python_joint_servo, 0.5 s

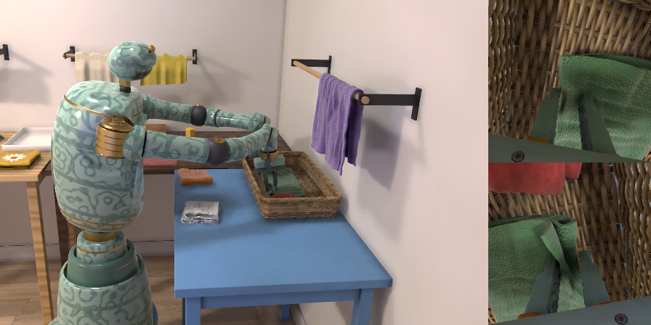R joints 91 -3 -78 47 101 -103 -9, 640 5 45, 12 1 -99, -99 1 -12, 22. L joints 87 27 -74 69 103 -107 -17, 645 197 41, 12 0 -99, 99 0 12, 22. Torso joints 234. Base. Camera 267 -1610 715, 15 93 -33, 99 -15 4
right.servo_j([1.590, -0.056, -1.368, 0.815, 1.764, -1.806, -0.149])
right.gripper.move(0.022)
left.servo_j([1.512, 0.474, -1.283, 1.208, 1.801, -1.862, -0.293])
left.gripper.move(0.022)
torso.move(0.234)
base.move(0.000, 0.000, 0.000)

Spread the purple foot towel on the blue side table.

right.servo_j([1.583, -0.035, -1.363, 0.871, 1.839, -1.880, -0.085])
left.servo_j([1.525, 0.490, -1.308, 1.239, 1.889, -1.918, -0.244])
